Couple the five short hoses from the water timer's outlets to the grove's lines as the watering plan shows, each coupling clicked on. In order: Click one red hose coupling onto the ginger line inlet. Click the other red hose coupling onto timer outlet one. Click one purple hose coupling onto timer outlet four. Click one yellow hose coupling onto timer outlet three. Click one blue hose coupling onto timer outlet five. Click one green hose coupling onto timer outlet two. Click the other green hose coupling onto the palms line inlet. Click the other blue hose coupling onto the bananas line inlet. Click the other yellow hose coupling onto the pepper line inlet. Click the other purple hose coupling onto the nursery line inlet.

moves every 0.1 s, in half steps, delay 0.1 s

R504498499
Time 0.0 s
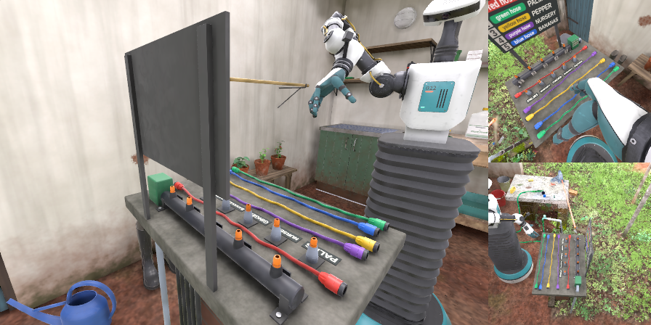C516 R571504437513577438407532520096t515488623i521606624m504606625r487607622l472604602e599423530

hold
Ri501500500r500489501l500498501
R501496497i502500500m501500500r500458494l502476507
Rm502500500r502437467l506446496
Rm502500500r503451448l507440468
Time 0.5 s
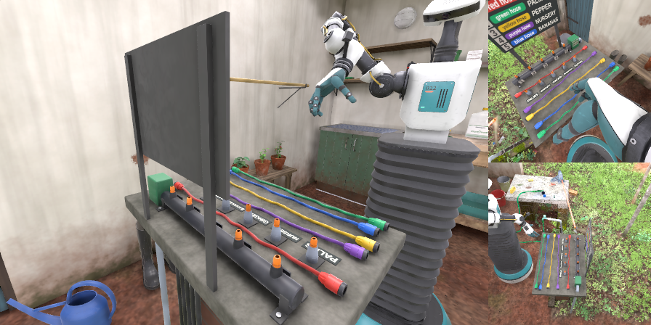C516 R571504437513577438407532520096t515488623i523605624m505606625r487574619l473587608e599423530

Ri501500500l505464455
Rl501491466
Rl500501485
Rr500501495
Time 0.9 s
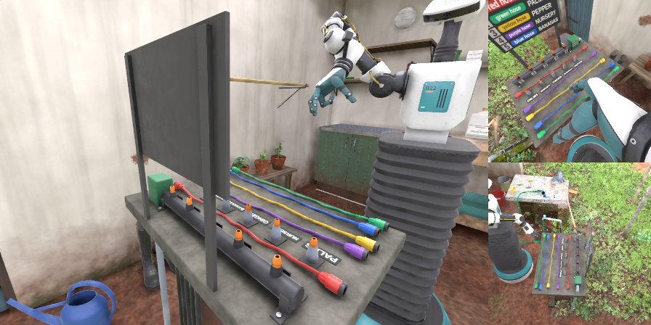C516 R571504437513577438407532520096t515488623i524605624m506606625r490539571l479538563e599423530

Rl500500497 B504498502
B513493507
R499500496 B524486513
B534481517
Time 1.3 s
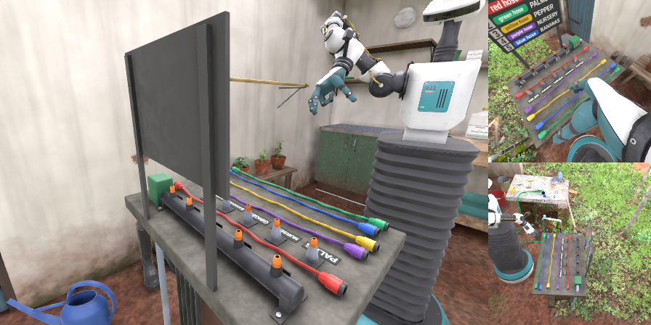C516 R570503434514577437407532519096t515488623i524605624m506606625r490540566l478539559e596423528

B538479519
B538479520
B532482517
B522488512
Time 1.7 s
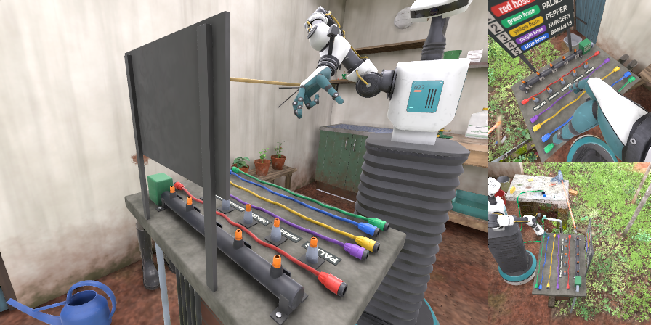C516 R553505419518577439407533514096t515488623i524605624m506606625r490540566l478539559e578424516

B510495505
hold
hold
hold
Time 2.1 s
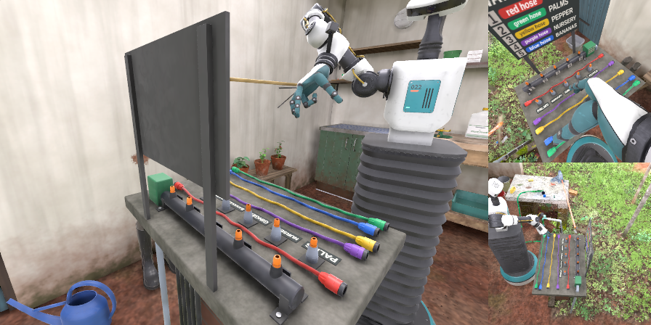C516 R553504416518577439406532512096t515488623i524605624m506606625r490540566l478539559e573423511

hold
hold
hold
hold
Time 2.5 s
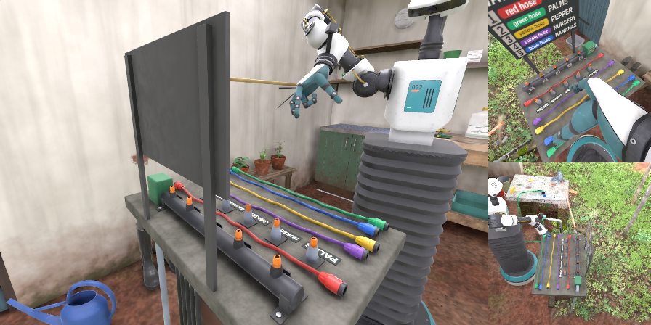C516 R552505415519577439406532512096t515488623i524605624m506606625r490540566l478539559e572424511

hold
hold
hold
hold
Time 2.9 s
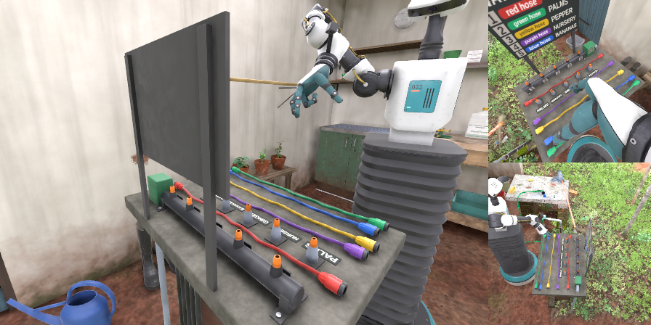C516 R552504415518577439406532512096t515488623i524605624m506606625r490540566l478539559e572423511

R502498495497502497500
R505498490493504492500
R508498482486504486500
R509496478480506482500
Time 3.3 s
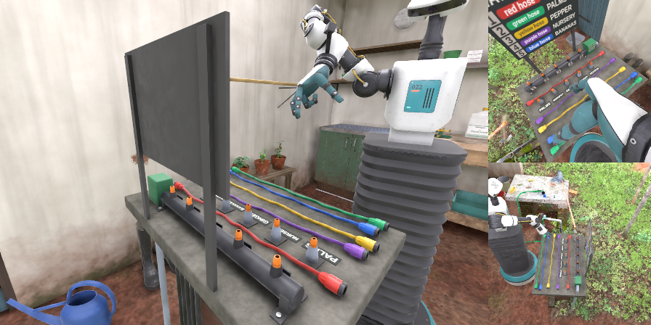C516 R552504414520574436408536513096t515488623i524605624m506606625r490540566l478539559e571424511

R509494473474510476500
R509490467469514469500
R508488463463516463500
R505484462459518458500
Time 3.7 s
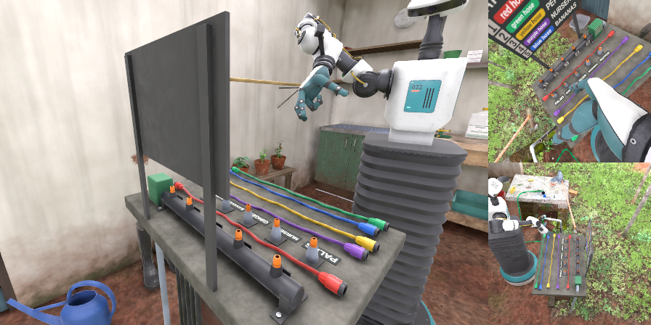C516 R554503408527556422417555511096t515488623i524605624m506606625r490540566l478539559e566430514

R501480461455522453500
R494474462453524447500
R487470464450526442500
R476468470448528436500
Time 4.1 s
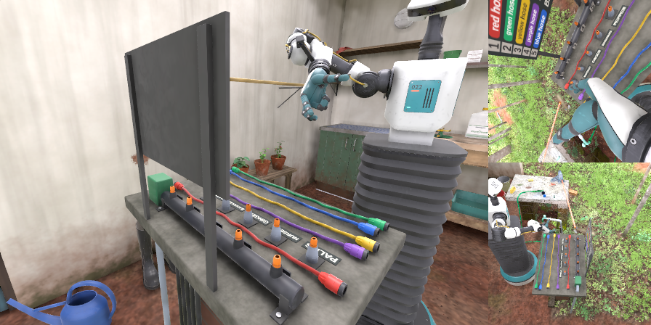C516 R553497399526518405443582500096t515488623i524605624m506606625r490540566l478539559e559442518

R464470479445532433500
R455470487444534429500
R445474495443534427500
R434482506444534425500
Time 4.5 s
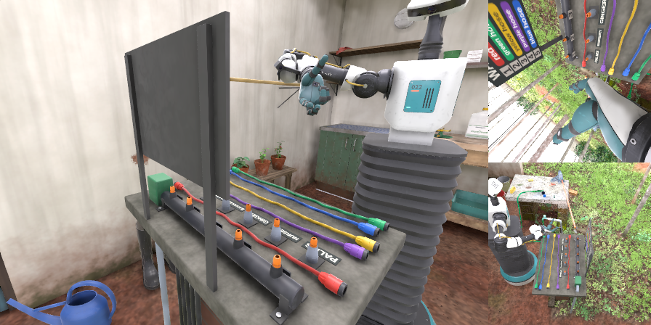C516 R544489396501472404486595472096t515488623i524605624m506606625r490540566l478539559e552460523

R425494517444536425500
R419504528444536425500
R414516539442536425500e510620520
R415530547443538427500
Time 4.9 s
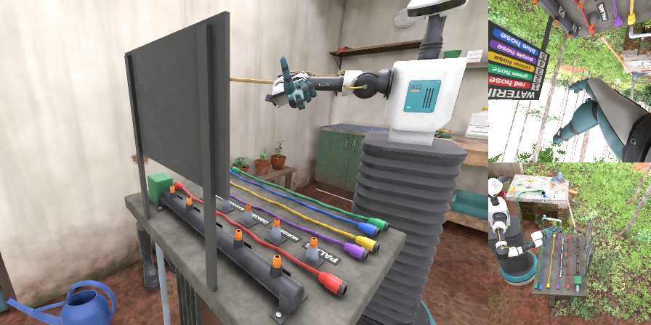C516 R525488401455450426522574436096t515488623i524605624m506606625r490540566l478539559e550482528

R420544553446538430500
R424558558447536432500
R431566562449536438500
R440572563453536443500
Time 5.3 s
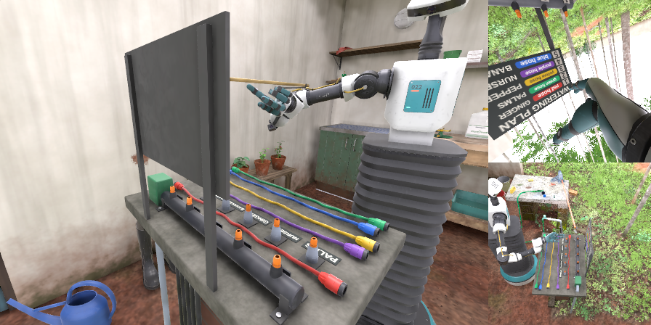C516 R506499414416461462528529409096t515488623i524605624m506606625r490540566l478539559e555505531

R451578563457534448500
R461580562458532451500
R470578558463532458500
R477574553467530463500
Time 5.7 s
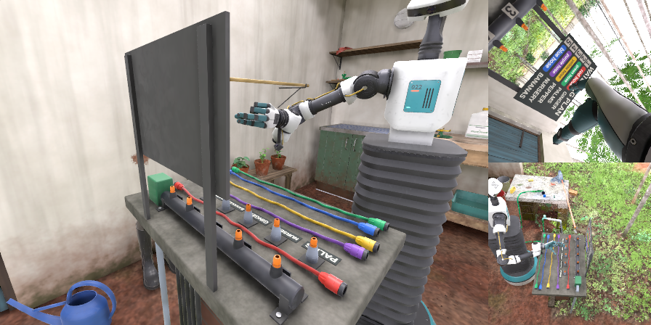C516 R495517429401489492509492401096t515488623i524605624m506606625r490540566l478539559e562520532

R485566546474526469500
R491558540478522474500
R497548531482518479500
R500536522486514484500
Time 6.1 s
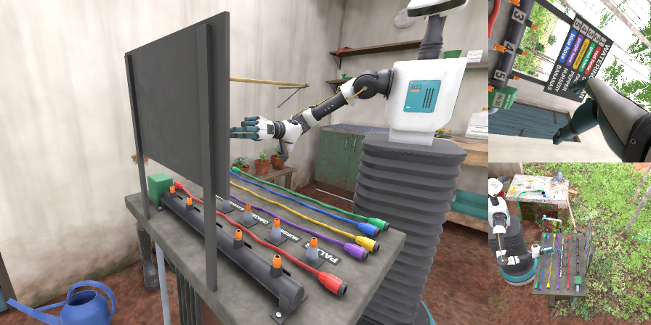C516 R492532439401510509488474404096t515488623i524605624m506606625r490540566l478539559e569530532

R500520513492508490500
R502508506
R503500501500502500500
hold
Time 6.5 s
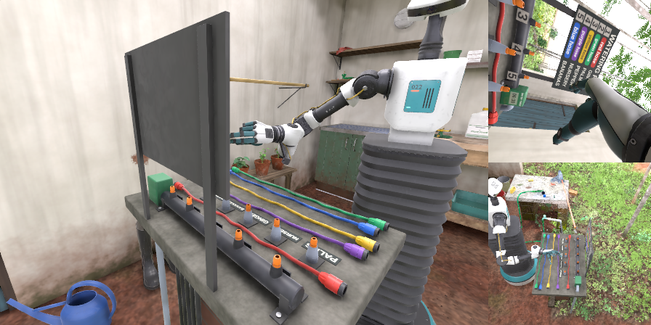C516 R492536442402517514481470407096t515488623i524605624m506606625r490540566l478539559e572533532

R501496497500500500500
hold
hold
R503494497
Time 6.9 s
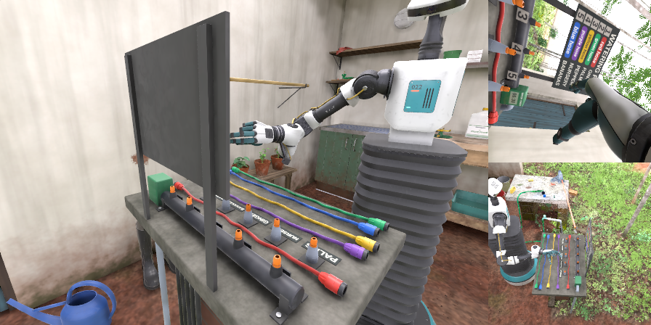C516 R492536442403517514481469407096t515488623i524605624m506606625r490540566l478539559e572534532

Re485492506
Re474488510
Re464480513
Re460468513
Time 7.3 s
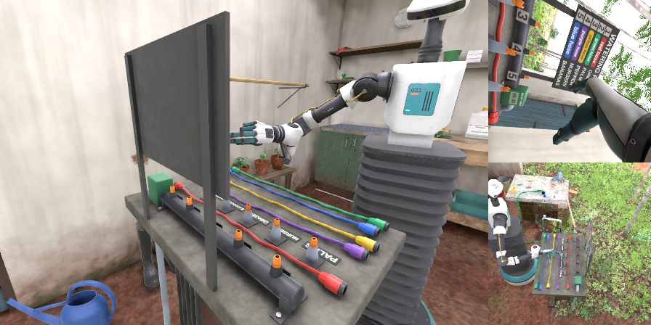C516 R492536442403517514481469407096t515488623i524605624m506606625r490540566l478539559e570533533

R501496497e459458511
Re466456506
Re478468504
hold
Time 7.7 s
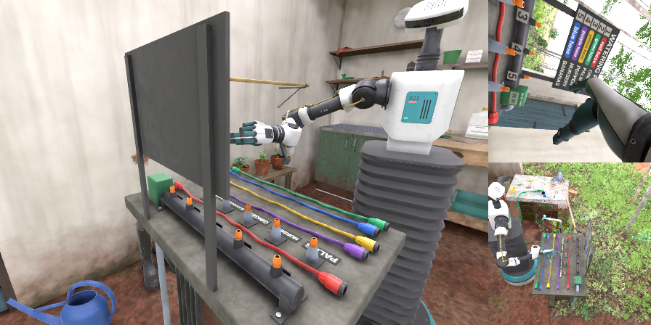C516 R492536442402517514481470407096t515488623i524605624m506606625r490540566l478539559e562526535

hold
hold
R470518505496508489500t500511501i500486501m500488500
R437538509491514476500i500485501
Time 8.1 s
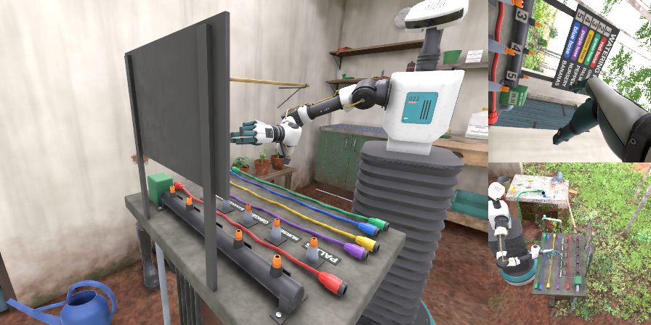C516 R491536442403518514481470407096t515488623i524605625m506606625r490540566l478539559e561524535

R422548508489516470500t500513501i500488500m500488500
R424542507489514470500t500512500i500489500m500488500
R424540509489516470500t500512500i500495500m500488500
R427536510489516470500t500511500i500491500m500488500
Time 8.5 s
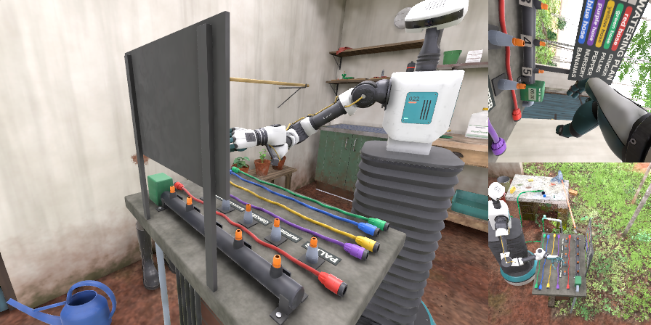C516 R476546445411539523464468412066t515506625i524585626m506588625r490540566l478539559e566541526

R427534510489516470500t500504500i500495500m500495500
R428532512489516470500t500503500i500495500m500495500
R428532512489516470500t500503500i500497500
R426536513489516470500
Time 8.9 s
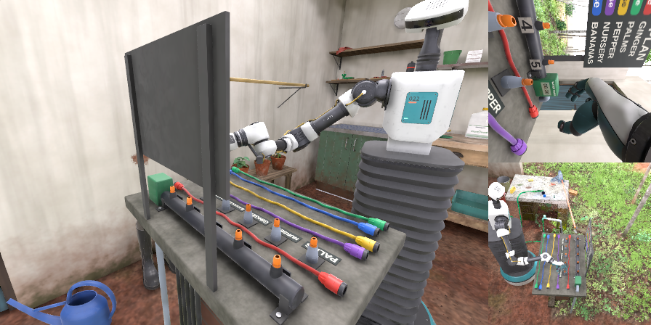C516 R460555447425559529447472420051t515513625i524579626m506579625r490540566l478539559e564546512

R424540513490516472500t500508499i500495499m500496499r500500499
R422546514490516472500t500501500i500499500m500499500r499500500
R434544512492512478500i500501500m500501500r500500501
R448542509494510483500t500498500
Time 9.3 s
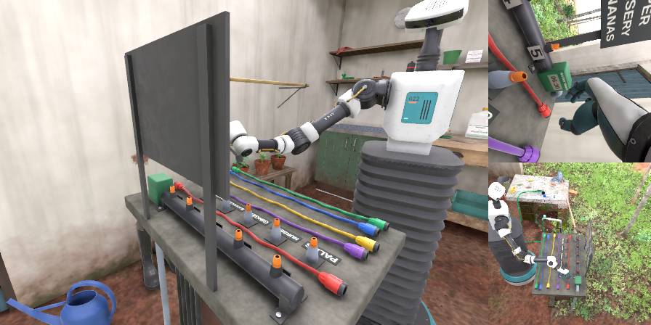C516 R445565450442575531433479428043t515518624i524576625m506576625r490540566l478539559e558545493

R457538510495508487500
R473526508
R491510505499502498500r500500499
hold
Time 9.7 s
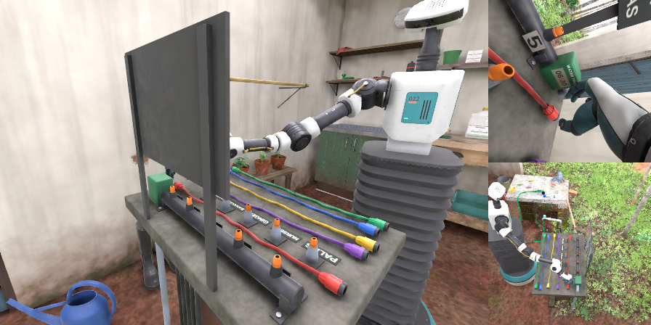C516 R437573450450581531429482432046t515517624i524577625m506577625r490540567l478539559e554537478

R503494503
R503494503500500500500
hold
hold
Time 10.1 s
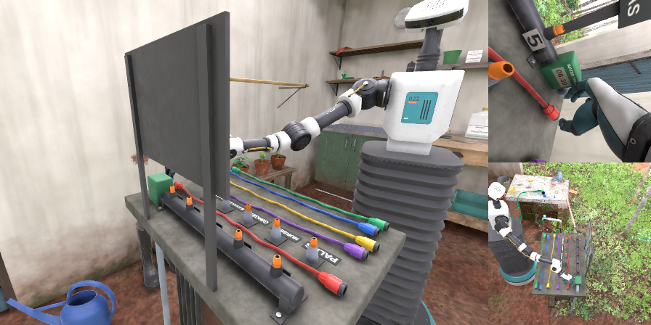C516 R437573451450581531429482432046t515517624i524577625m506577625r490540566l478539559e554536477

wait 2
R507492502
R509490501
hold
R505494502
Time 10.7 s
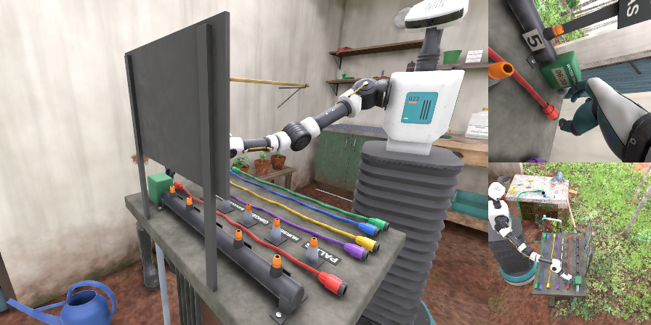C516 R437572451450581531429482432046t515517624i524577625m506577625r490540566l478539559e554537478

hold
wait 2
R508520504508502493500t500504500i500498500m500498500
R510546505516502486500t501514498i499494499m500494498r500501498l501501498
R511554500512502487500t500506500i500497500m500497500r500501500l501500500
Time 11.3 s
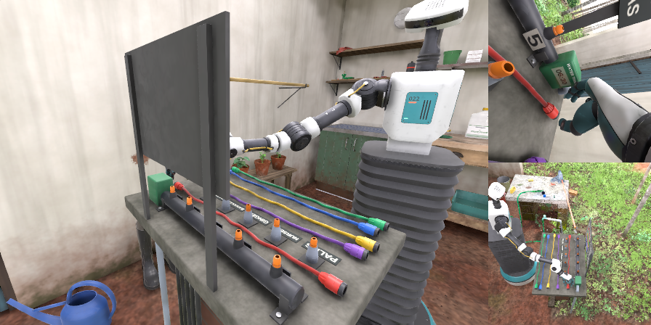C516 R438574452452581533428485432044t515517624i524577625m506577625r490540566l478539559e554536477

R507544497t501514497i500492499m500492498r500500498l500501498
R506524500t500498501i500500501m500500501r500500501l500500501
R504504500t500508498i500495499m500496499r500500499l500500499
R503494501500500500500t501518495i499490498m500491498r500500497l500500498
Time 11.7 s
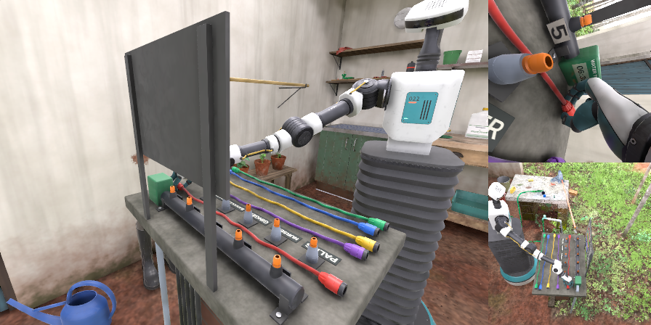C516 R438584451457582538427493432025t516530623i523570625m506570624r490540564l479539558e553530468

R504494499t503531487i498483495m500484494l501500497
Rt502520493i499489497m500489496r500500497l501501498e495484491
Rt501517494i499490498m500489497r500500497l501501498
Rl500500498
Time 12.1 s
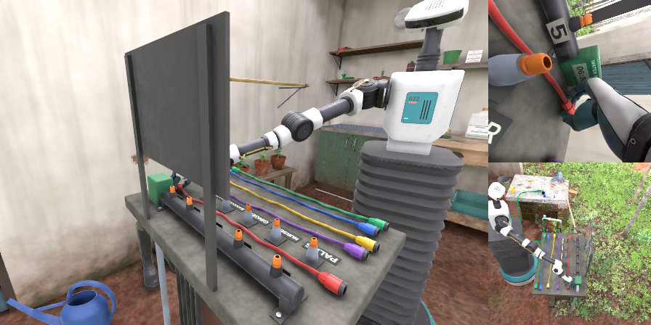C516 R438584451457582538427493432019t516534622i523567624m506569624r490540562l479540555e551525465

Rr500500497l500500498
Rl500500498
R508492504
R507478502r499501498l500501499
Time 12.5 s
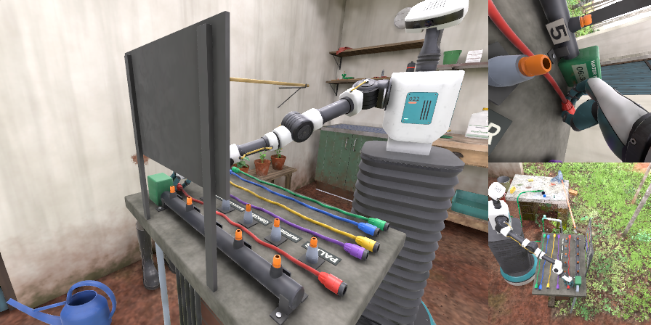C516 R438584451457582538427493432019t516533623i524567625m506568625r491540558l479540553e551525465

R509464501
R512452498
R521440488r500502499l500501499
R531428474
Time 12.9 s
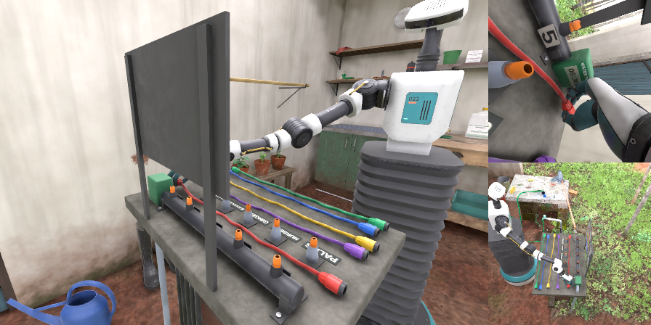C516 R438577450457582538427493432019t516533623i524566625m506568625r490541557l478541552e553532470

R529442474t501519493m499489496
R517468487t502523491i498488496m499487495
Rt502524490i498487496m499486494
Rt501518494i499491497m500489496
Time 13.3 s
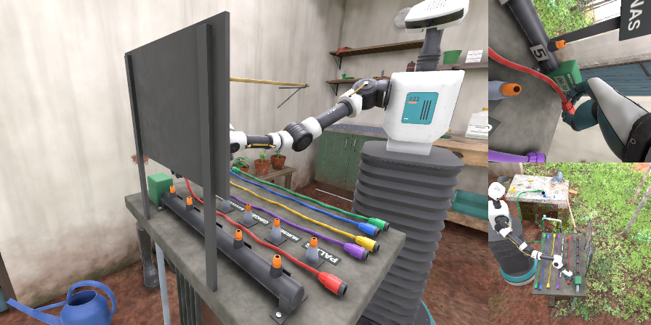C516 R443569446457582538427493432019t516533623i523566625m506568625r490543556l478542551e554536474

hold
hold
R524476489486506497500t501519493
R542460476471510492500
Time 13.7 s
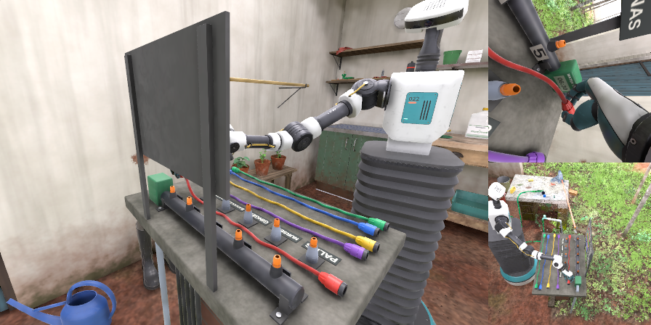C516 R443569446457582538427493432019t516533623i524566624m506568624r490543556l478542551e554536474

R551450470464512490500t501521492i499490497m500489496
R551450470464514488500t501524490i498489497m500487495
R552452468464514488500t502527488i498487496m500486494
R550454468464514488500t502528487i498486496m500485494
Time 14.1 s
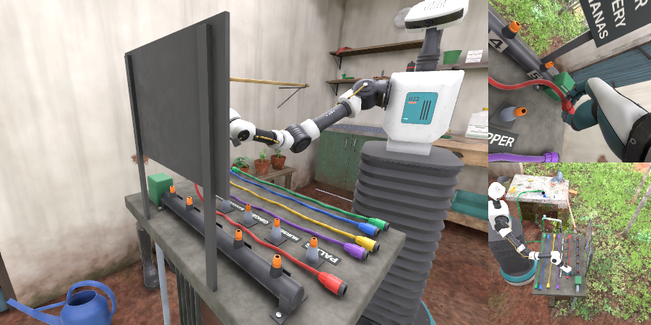C516 R453560440466592520420483443019t516533623i523566625m506568624r490543556l478542551e555540482

R552458468464514490500t502530486i498483495m500482493
R553462470466514489500t502530487
R553468470465512487500
R553472470464512488500
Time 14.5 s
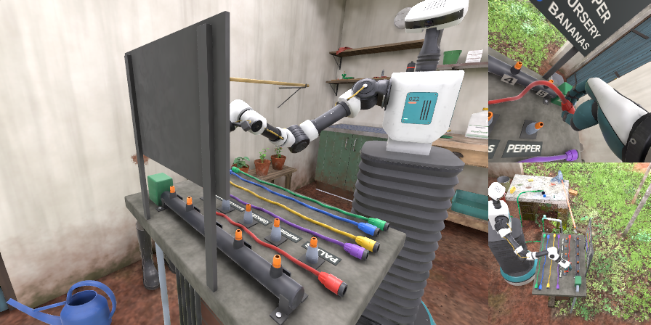C516 R463553432474597499413476456018t516533623i524565625m507567625r490543556l478542551e556541489

R554478467464514490500
R556486466464514490500t502528488i498487496m498484494
R558490466464512488500t501521492i498490497m499488496
R560492465464512488500
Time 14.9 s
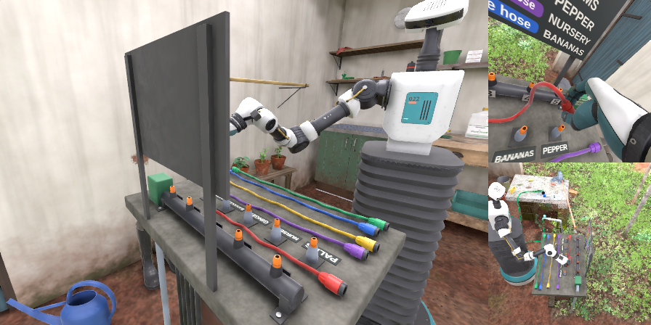C516 R474549424480595476408474471018t516533623i524565625m506567625r490543556l478542551e557544495

R559496463464514490500
R559500463464514490500
R559504463465512487500
R559506463465512487500
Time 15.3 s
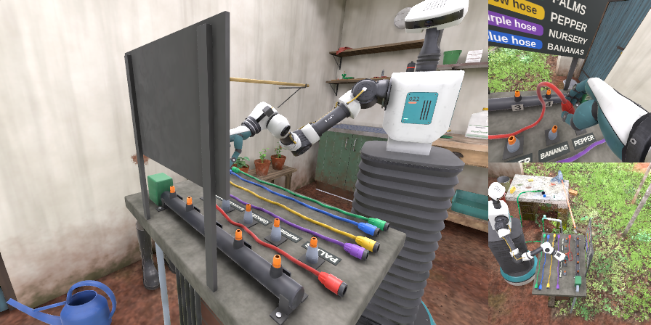C516 R486549416484587454404475487019t516532623i524565625m506567625r490543556l478542551e562548499

R561508462464512490500
R563508462464514490500
R560510461464514490500
R557514459464512490500
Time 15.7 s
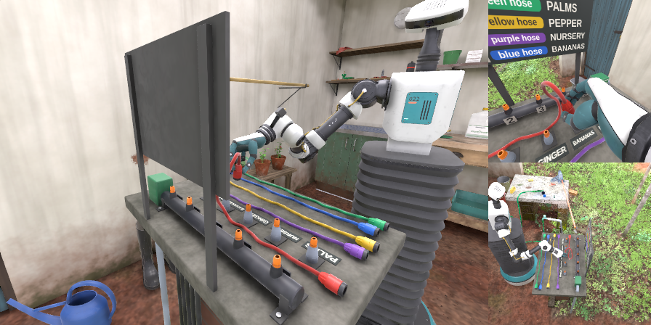C516 R498551408485575435402482502019t516532623i524565625m506567625r490543556l478542551e569556499

R545526460469510490500
R530536461474510493500
R512546464481508494500
R503546469486504497500
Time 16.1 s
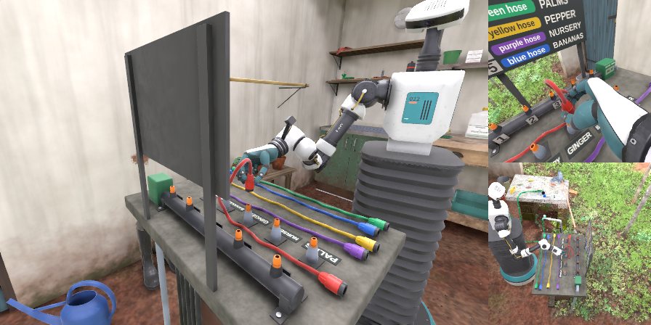C516 R506557399484560422401490513019t516532623i524565625m506567625r490543556l478542551e582565492

R499528481493502498500
hold
hold
hold
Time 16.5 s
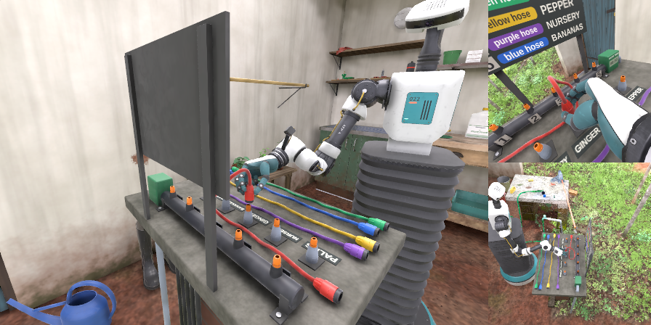C516 R506562395483557419401492514019t516532623i524565625m506567625r490543556l478542551e586568488

hold
hold
R500498500
hold
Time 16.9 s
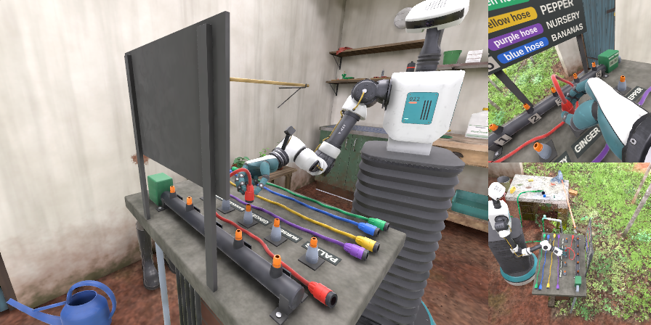C516 R506562395484557420401492514019t516532623i524565625m506567625r490543556l478542551e586568488

hold
R502496499
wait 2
R503502501500500496500
R501510502500500494500
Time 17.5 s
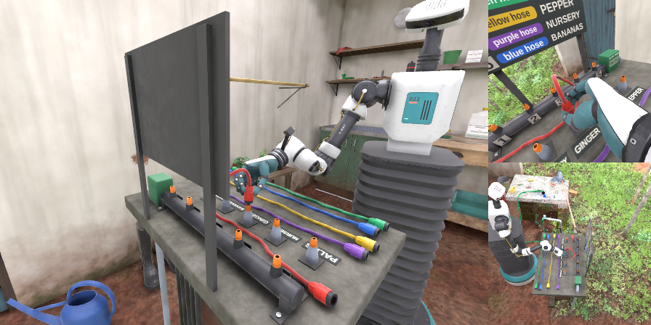C516 R505563395484557420401492514019t516532623i524565625m506567625r490543556l478542551e586568488

R501512502
R503512501499500498500
R503512501
R503512501
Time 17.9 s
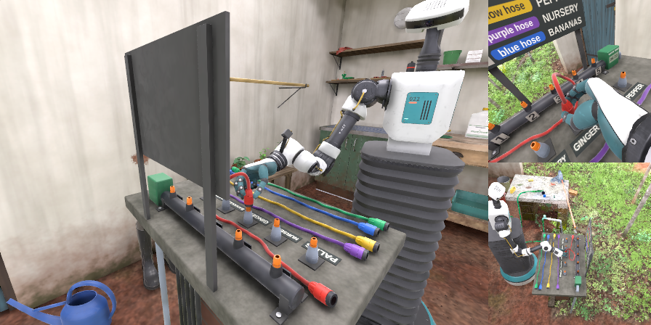C516 R505566395485557419401495514019t516532623i524565625m506567625r490543556l478542551e586568488

R502508499
R504502499t501524491m499486495
Rt501527489i498488496m499485494
Rt502530487i498486496m499483493
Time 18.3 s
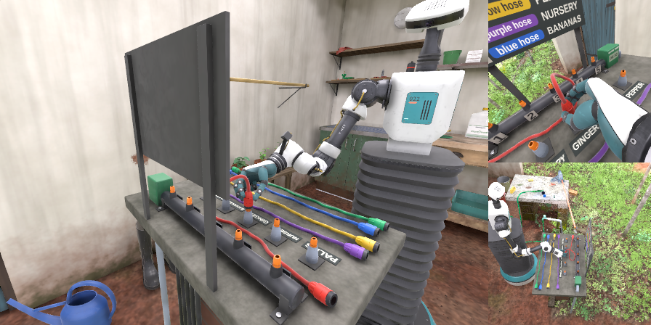C516 R505567396485557419401495514019t516533623i524565625m506567625r490543556l478542551e587568488

Rt502531486i498485495m500482492
hold
R504502499
R504510499501500504500
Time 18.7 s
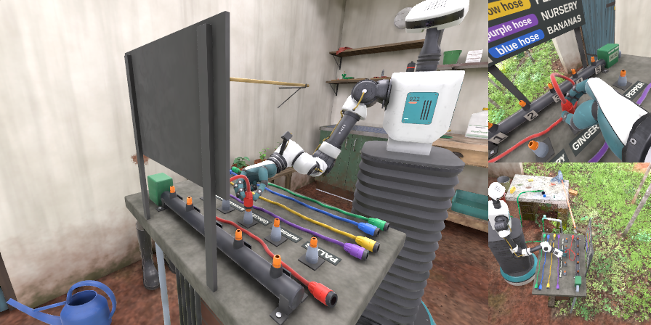C516 R505567396485557419401495514018t516533623i524565625m507567625r490543556l478542551e587568488

R504520500503500507500
R505530502502500510500
R505534502502500512500
R503542503505500513500
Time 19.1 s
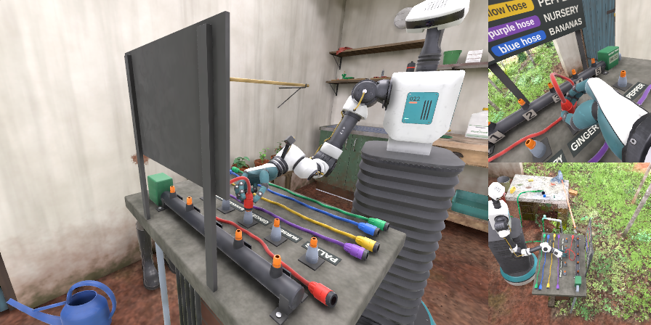C516 R505569396482556419402488514018t518533623i525566625m507567625r490543556l478542551e589569489

R503548503506502511500t501530486i497483494m498483493
R503544501504502505500
hold
hold
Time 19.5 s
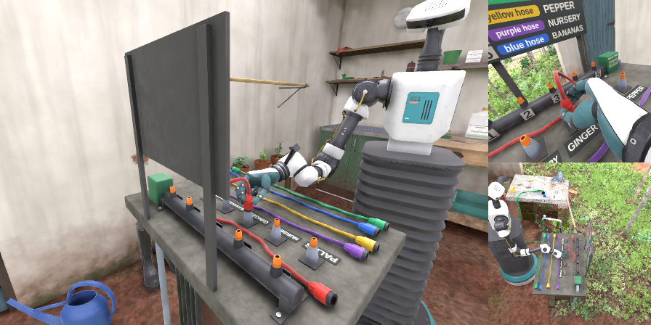C516 R506571396476554419403479514017t522536622i526569625m507568625r490543556l478542551e592570490

hold
R501534502
R500522500505502490500
R502510499505500485500
R502496499502500482500
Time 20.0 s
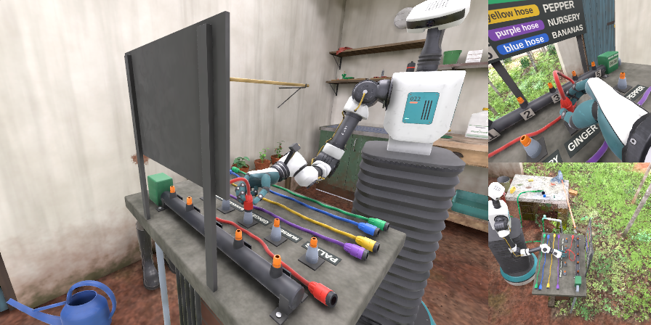C516 R506571396477555420403480514017t522536622i526569625m506568625r490543556l478542551e592570490

R503488497500502483500
R504488499500502489500
R506490498t501529486i496483495
hold
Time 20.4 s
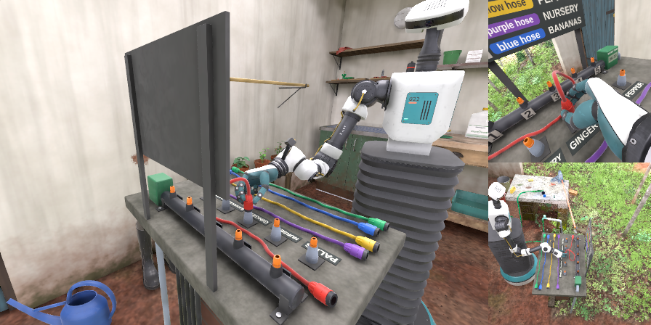C516 R506570396482557420402489514018t518535623i525567625m506568625r490543556l478542551e590570489

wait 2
R504496500t502516494i499491498m500491497
R503500503t501500500i501500500m500499500
Rt500498500i500502500m500502500
R503500501t499496500i499504500m500504500
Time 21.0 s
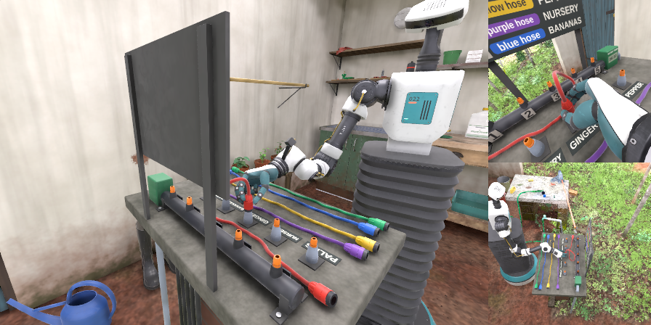C516 R506570396482557420402489515019t518534623i525568626m505569625r490543556l478542551e590570489

Rt498491500i499505499m500505499r500499502l500499501
Rt498491501m501505500r500497503l501497503
Rt498493501i499502500m501500500r500498506l500499504
Ri500499501m501497501r500499504l500499503
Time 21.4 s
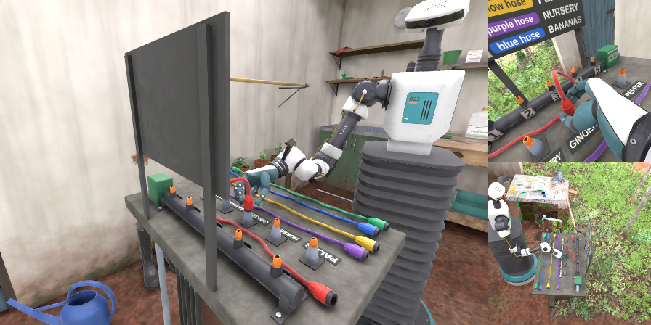C516 R506570396482557420402489514033t517526624i524574625m506575625r490541558l478540552e590570489

Ri500497500r500500503l500501504
R505492509t499495500i500501500m500502500r500500502
R509488524r500500502l500500502
R515476546t499494500i500504500m500505500r500500502l500500501
